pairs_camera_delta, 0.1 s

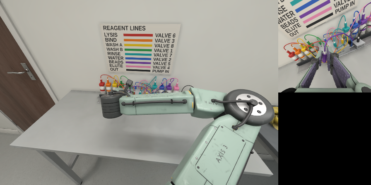R -60 0 581, 12 -17 98, 88 48 -2, 13. Base. Head 6 36. Camera 1364, 0 -81 -58

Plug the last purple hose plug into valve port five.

position x=-15 y=-1 z=+37 rotation rx=+8.0 ry=+3.5 rz=-13.5 grip=-13 | base forward=+0 left=+0 turn_left=+0.0 | head pan=+0.0 tilt=+0.1
